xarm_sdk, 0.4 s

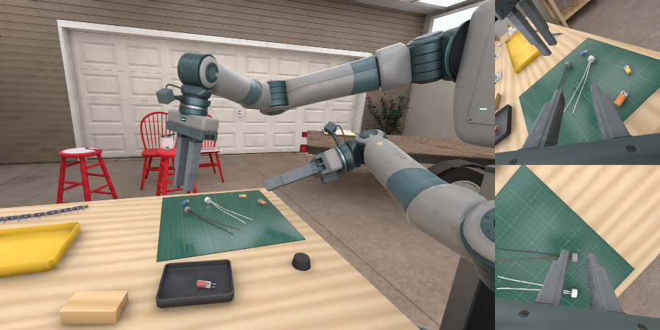R 706 -336 85, 15 -2 -99, 49 -87 9, 26. L 499 -285 77, 85 -34 -41, -50 -79 -36, 40. Camera 769 230 282, -36 -90 -26, -93 36 3
right.set_servo_cartesian([706.1, -335.7, 84.8, 174.5, -7.1, 30.1])
right.set_gripper_position(175)
left.set_servo_cartesian([498.8, -284.8, 76.6, -138.5, -56.9, -68.8])
left.set_gripper_position(267)

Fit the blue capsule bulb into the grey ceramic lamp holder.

right.set_servo_cartesian([704.4, -393.5, 64.0, 179.3, 2.6, 45.2])
left.set_servo_cartesian([498.9, -284.7, 76.6, -138.5, -56.9, -68.8])
